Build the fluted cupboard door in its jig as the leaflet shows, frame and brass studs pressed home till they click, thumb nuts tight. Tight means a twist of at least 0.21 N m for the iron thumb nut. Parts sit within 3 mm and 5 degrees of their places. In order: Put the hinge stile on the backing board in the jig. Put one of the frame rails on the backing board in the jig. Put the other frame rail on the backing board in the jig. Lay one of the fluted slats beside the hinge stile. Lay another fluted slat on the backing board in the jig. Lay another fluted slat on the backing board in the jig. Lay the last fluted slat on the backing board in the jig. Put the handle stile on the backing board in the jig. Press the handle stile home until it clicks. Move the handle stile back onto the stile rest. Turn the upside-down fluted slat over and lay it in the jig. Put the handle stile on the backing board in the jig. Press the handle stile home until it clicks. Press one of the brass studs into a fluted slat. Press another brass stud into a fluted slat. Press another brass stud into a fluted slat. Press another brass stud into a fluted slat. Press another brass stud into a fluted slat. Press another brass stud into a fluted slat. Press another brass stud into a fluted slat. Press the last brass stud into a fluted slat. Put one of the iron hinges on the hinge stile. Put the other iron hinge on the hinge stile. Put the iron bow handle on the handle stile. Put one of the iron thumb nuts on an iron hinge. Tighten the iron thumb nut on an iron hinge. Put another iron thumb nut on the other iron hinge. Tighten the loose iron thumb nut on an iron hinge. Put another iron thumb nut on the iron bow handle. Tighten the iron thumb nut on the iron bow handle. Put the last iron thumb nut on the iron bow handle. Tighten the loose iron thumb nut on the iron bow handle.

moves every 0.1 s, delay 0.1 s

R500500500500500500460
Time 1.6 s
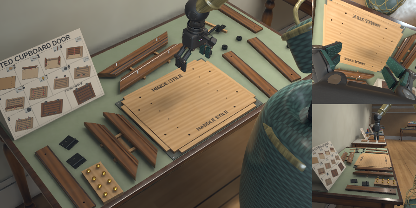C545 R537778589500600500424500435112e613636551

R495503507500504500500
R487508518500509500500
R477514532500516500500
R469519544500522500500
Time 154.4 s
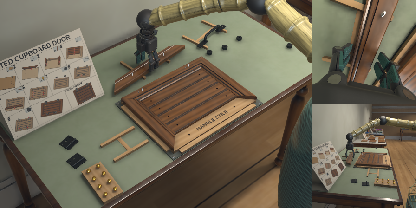C545 R492833651500600500572500431072e599730619

hold
R500499499500500500474
hold
hold
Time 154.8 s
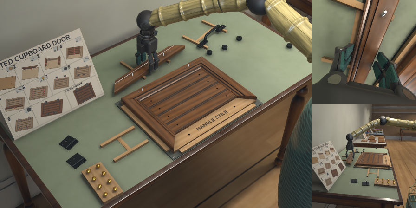C545 R492833651500600500572500431058e599730619

R500500500
R500498500
R500488500
R500475499e508489502
R506461492
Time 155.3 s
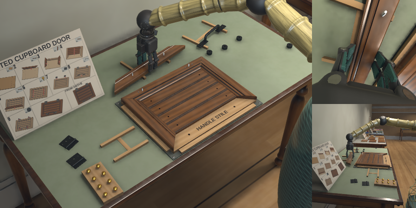C545 R492830651500600500572500431058e600727620

R513456484
R521463474500501500500
R528476465
R533488461499502499500e531474507
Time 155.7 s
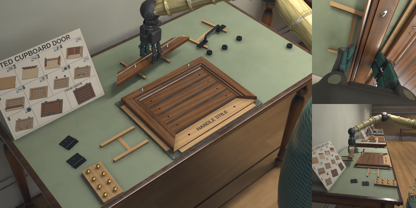C545 R499814643499600501572501430058e611711621

R534494460499502499500e530479507
R534498459499502499500e528480505
R535498458499502499500
R535499458499502499500
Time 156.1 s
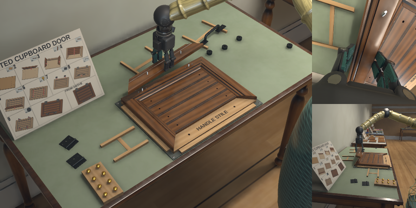C545 R513812625499600501570501428058e623702623

R534499459499502500500e522483501
R535500459e521486501
R534499459499502499500e519486499
R534499458499502499500e517485498
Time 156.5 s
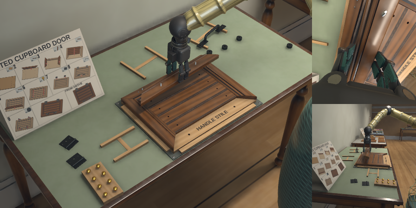C545 R528813607499600500568501426058e633694623

R534499458499502499500e514485497
R535499458e513485496
R535499459500502499500e511486495
R535502459500502499500e508488495
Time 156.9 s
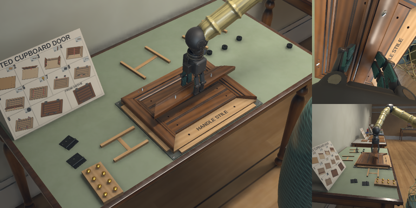C545 R543812589499600500566501424058e638688621

R533504459499502500500e505489495
R530509463e500493496
R525514470499501499500e494498497
R516518481e490503498
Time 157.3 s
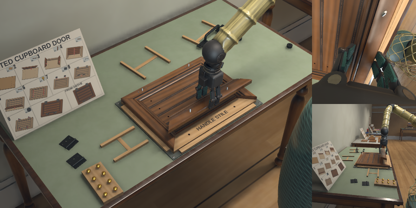C545 R556816573499600500563501423058e638684619

R507517491e489506500
R502513497500500500500e492506501
R501508499
R501504500
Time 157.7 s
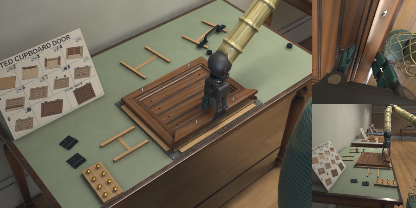C545 R559823569500600500563500422058e635686619

R500502500
hold
hold
hold
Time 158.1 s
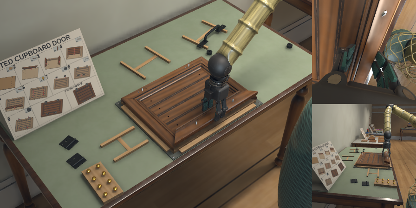C545 R559824569500600500563500422058e634687619

R501502499
R501506498
R501508498
R500507499
R500505500
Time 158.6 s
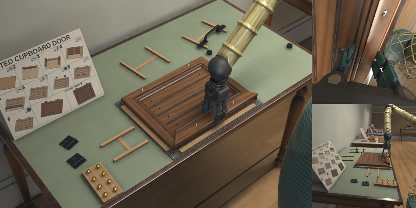C545 R560827569500600500563500422058e632688619

R500503500
R499502500
hold
R499500500
